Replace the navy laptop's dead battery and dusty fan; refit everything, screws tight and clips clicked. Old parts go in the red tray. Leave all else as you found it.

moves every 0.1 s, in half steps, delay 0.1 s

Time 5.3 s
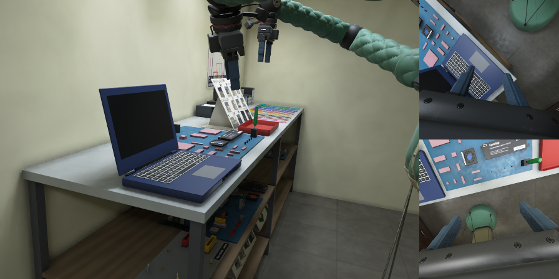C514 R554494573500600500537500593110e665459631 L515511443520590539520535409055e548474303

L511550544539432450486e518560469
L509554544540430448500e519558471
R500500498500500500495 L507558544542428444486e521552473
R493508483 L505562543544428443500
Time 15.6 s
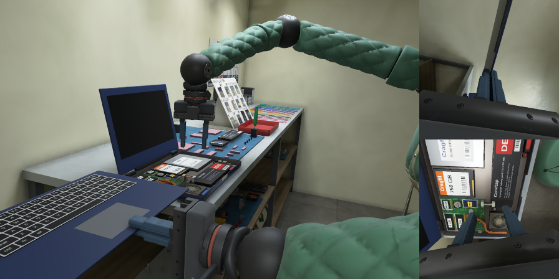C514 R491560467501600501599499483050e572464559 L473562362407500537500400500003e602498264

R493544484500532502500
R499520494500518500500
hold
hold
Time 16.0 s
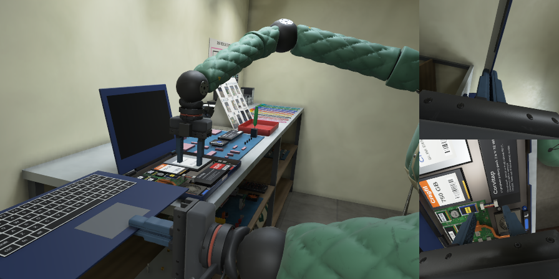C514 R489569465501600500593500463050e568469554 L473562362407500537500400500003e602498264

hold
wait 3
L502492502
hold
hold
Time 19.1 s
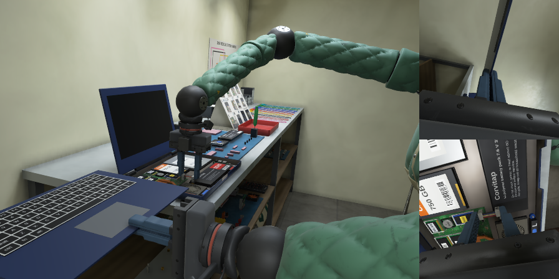C514 R489579465500600500593500463039e567475554 L473562362407500537500400500003e602498264

hold
hold
R502496502
hold
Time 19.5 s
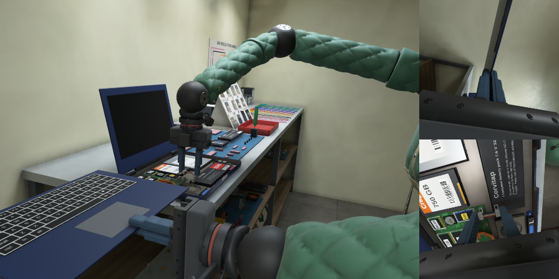C514 R490577465500600500593500463039e567474554 L473562362407500537500400500003e602498264

hold
hold
R504482501
R505470505e498490489
R515466529
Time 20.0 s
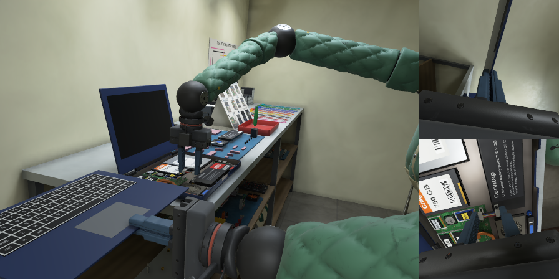C514 R490576465500600500593500463039e568473554 L473562362407500537500400500003e602498264

R527476557
R541486588500500500500
R549492606
R552496611e545494579
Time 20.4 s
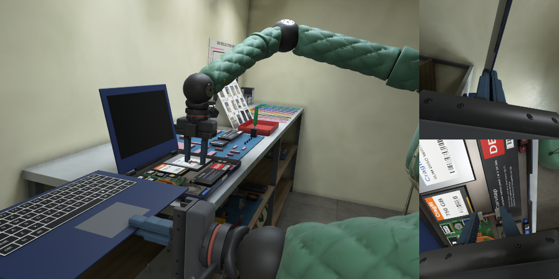C514 R494571475500600500593500463039e573468564 L473562362407500537500400500003e602498264

R552498609e548494575
R554496611e553496578
R554496611e556502577 L502496498
R553498615e562504578
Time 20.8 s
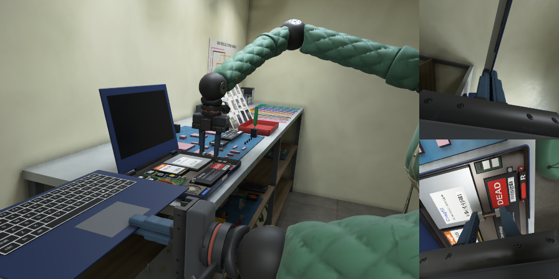C514 R505571498500600500593500463039e585465583 L473562362407500537500400500003e602498264

R553500613e563504572
R551496613
R552494611
R553498613e570508563
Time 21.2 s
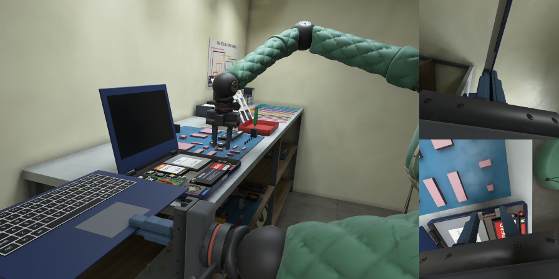C514 R515571521500600500593500463039e601464600 L473562362407500537500400500003e602498264

R552498611e573506559
R547498602e568508552
R543498591e558510543
R533498567
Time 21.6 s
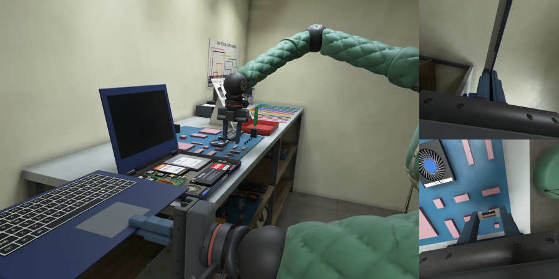C514 R525571544500600500593500463039e619464614 L473562362407500537500400500003e602498264

R523498545
R512498524
hold
hold
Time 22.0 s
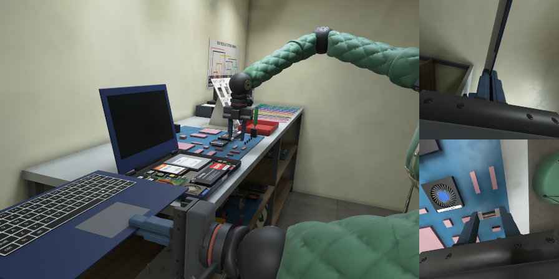C514 R530571554500600500593500463039e627465619 L473562362407500537500400500003e602498264

hold
R506514501503500507500
R506532501504500511500
R506542501505500509500
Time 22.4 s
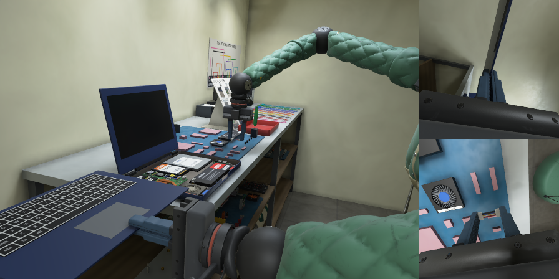C514 R530572554499600501593501463039e627465620 L473562362407500537500400500003e602498264

R504536501501500504500e486536502
R504530501e491544507
R504522503500500502511e495540507
R502510500e490526500
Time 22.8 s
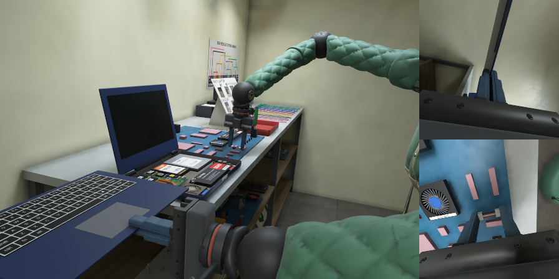C514 R531580554495600502593506463039e627471621 L473562362407500537500400500003e602498264

hold
hold
hold
hold
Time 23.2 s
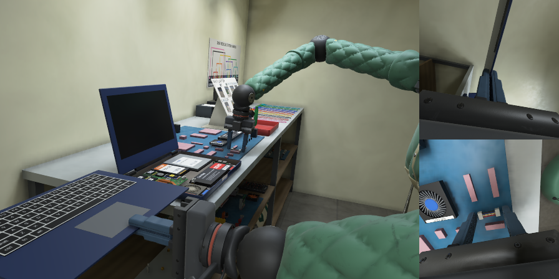C514 R531582554494600502593506463050e627474622 L473562362407500537500400500003e602498264

hold
R502480502
R502462502
R502442500
R507434505
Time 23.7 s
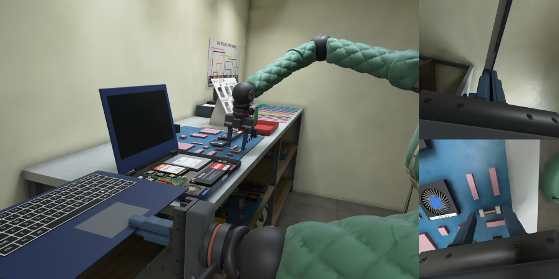C514 R531578554494600502593506463050e628473622 L473562362407500537500400500003e602498264

R515426531500500498500e531474509
R526434561498500498497e550480519
R536458594498500498500e570496530
R546486611499500496500e577514536
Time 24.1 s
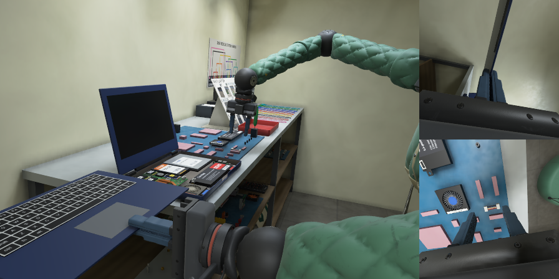C514 R533564560495600502593506463050e637467625 L473562362407500537500400500003e602498264

R550498622e579522534
R550498622499500496500e576520530
R548498620e571520525
R548496620501500496500
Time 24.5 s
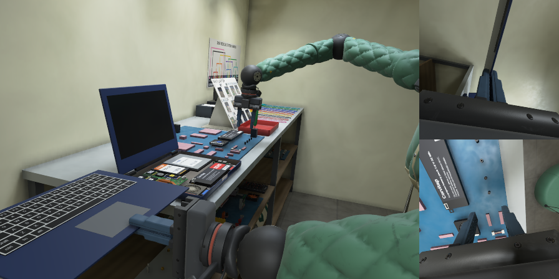C514 R542563584497600501593503463047e655471632 L473562362407500537500400500003e602498264

R546498611501500496497
R542498599e554542518
R531500577498500498500e536538512
R523500555e523526508
